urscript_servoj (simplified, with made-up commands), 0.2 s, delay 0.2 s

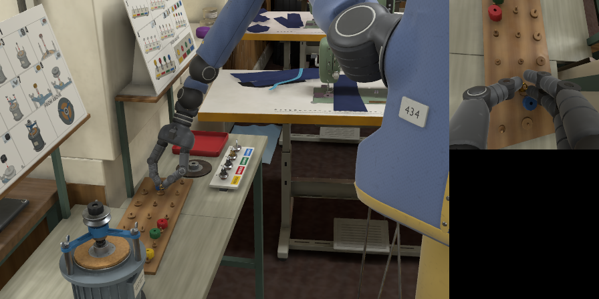R joints 55 123 -113 110 -4 16 132, 237 -832 64, 54 11 -84, 53 -82 23, 2, tips 0 -14 176, 15 8 177, -15 14 178. Torso joints 747. Base. Camera 1062 538 936, -55 -71 -44, -78 63 -4
servoj([0.9542, 2.1496, -1.9703, 1.9206, -0.0659, 0.2844, 2.3043])
rq_move(251)
set_thumb([0.000, -0.014, 0.176])
set_index([0.015, 0.008, 0.177])
set_middle([-0.015, 0.014, 0.178])
set_torso([0.747])
set_base([0.000, 0.000, 0.0000])

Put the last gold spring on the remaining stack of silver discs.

servoj([0.9116, 2.2356, -2.0423, 2.0208, -0.0100, 0.3205, 2.1586])
rq_move(255)
set_thumb([0.000, -0.009, 0.175])
set_index([0.015, 0.007, 0.176])
set_middle([-0.015, 0.008, 0.176])
set_base([0.000, 0.000, -0.0001])
